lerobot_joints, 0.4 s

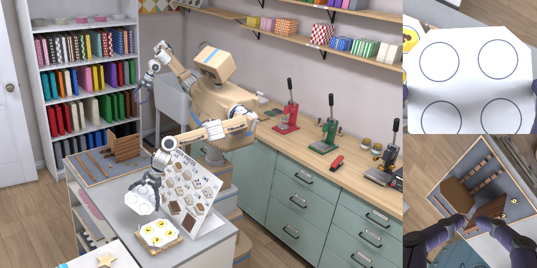R joints 160 52 -120 134 -81 22 24, 351 -344 1187, 42 -7 -91, -69 62 -37, 12, tips 0 -14 146, 0 14 146. L joints 105 22 -127 55 -47 21 -108, 611 288 990, 35 -14 -93, 42 -86 29, 126, tips 0 81 142, 0 -81 142. Torso joints 547. Base. Camera 1112 1469 2031, -49 -73 -48, -84 54 5
{"right_j1.pos": 159.9, "right_j2.pos": 51.8, "right_j3.pos": -120.3, "right_j4.pos": 133.7, "right_j5.pos": -80.6, "right_j6.pos": 22.0, "right_j7.pos": 24.2, "right_grip.pos": 9, "right_thumb_x.pos": 0.0, "right_thumb_y.pos": -14.4, "right_thumb_z.pos": 146.2, "right_index_x.pos": 0.0, "right_index_y.pos": 13.9, "right_index_z.pos": 146.3, "left_j1.pos": 104.6, "left_j2.pos": 22.1, "left_j3.pos": -126.8, "left_j4.pos": 55.3, "left_j5.pos": -47.3, "left_j6.pos": 21.5, "left_j7.pos": -108.1, "left_grip.pos": 100, "left_thumb_x.pos": 0.0, "left_thumb_y.pos": 81.5, "left_thumb_z.pos": 142.3, "left_index_x.pos": 0.0, "left_index_y.pos": -81.4, "left_index_z.pos": 142.4, "t1.pos": 547.3, "forward.pos": 0.0, "left.pos": 0.0, "turn_left.pos": 0.0}

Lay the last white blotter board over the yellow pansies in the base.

{"right_j1.pos": 160.0, "right_j2.pos": 51.8, "right_j3.pos": -120.3, "right_j4.pos": 133.7, "right_j5.pos": -80.6, "right_j6.pos": 22.1, "right_j7.pos": 24.2, "right_grip.pos": 9, "right_thumb_x.pos": 0.0, "right_thumb_y.pos": -14.6, "right_thumb_z.pos": 146.2, "right_index_x.pos": 0.0, "right_index_y.pos": 13.5, "right_index_z.pos": 146.6, "left_j1.pos": 101.8, "left_j2.pos": 26.1, "left_j3.pos": -127.4, "left_j4.pos": 48.3, "left_j5.pos": -50.5, "left_j6.pos": 20.7, "left_j7.pos": -133.4, "left_grip.pos": 100, "left_thumb_x.pos": 0.0, "left_thumb_y.pos": 75.0, "left_thumb_z.pos": 145.1, "left_index_x.pos": 0.0, "left_index_y.pos": -73.0, "left_index_z.pos": 146.3, "t1.pos": 547.6, "forward.pos": 0.0, "left.pos": 0.0, "turn_left.pos": 0.0}
